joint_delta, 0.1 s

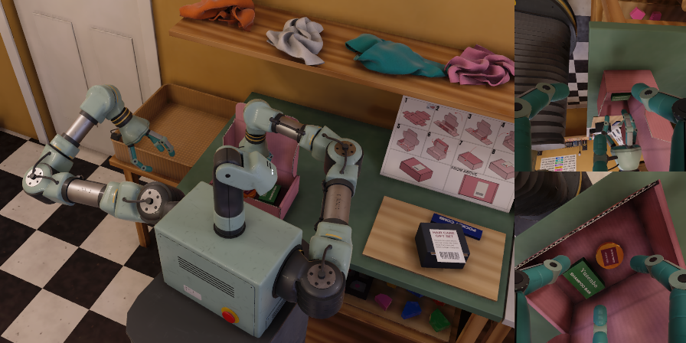R joints 97 -14 -88 75 130 -105 85, 414 204 117, -1 8 -100, 78 62 4, 78, tips 0 -47 146, 41 23 146, -41 24 146. L joints 129 110 -101 116 161 -119 -79, 272 442 177, 23 -55 -81, 76 62 -20, 82, tips 0 49 147, 42 -24 147, -43 -25 147. Torso joints 238. Base. Camera -558 -426 1237, 61 38 -69, 54 -84 2

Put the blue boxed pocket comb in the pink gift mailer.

R531603506682529507578501t500500500i500500500m500500500 L500500499500498501499501t500500500i501500500m500500500 B500500500
